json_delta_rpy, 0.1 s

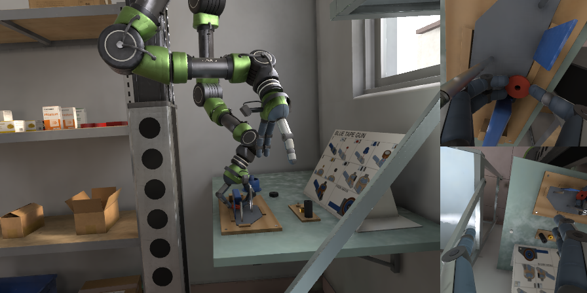R 216 -269 242, 0 0 -100, -26 96 0, 126, tips 0 -75 146, 12 74 147, -12 74 147. L 137 -4 28, -1 -1 -100, -98 -22 1, 30, tips 0 31 129, 12 -15 131, -12 -16 130. Base. Camera 53 -958 338, 4 99 -10, 100 -4 -6

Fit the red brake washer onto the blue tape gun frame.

{"left": {"position": {"x": 0.5, "y": -0.5, "z": 0.8}, "grip": 0.12}}
